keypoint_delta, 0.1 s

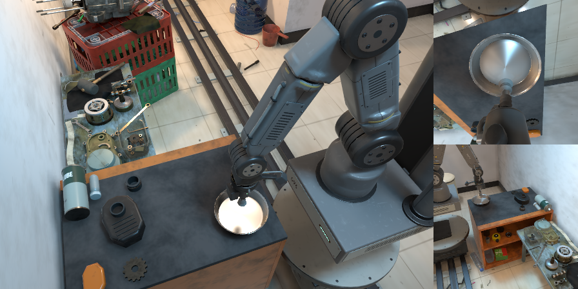R 68 778 449, 0 100 0, 33 0 -94, 40. Base. Camera 946, 0 77 64, 100 0 0

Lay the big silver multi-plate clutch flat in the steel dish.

R500500500 B500487500
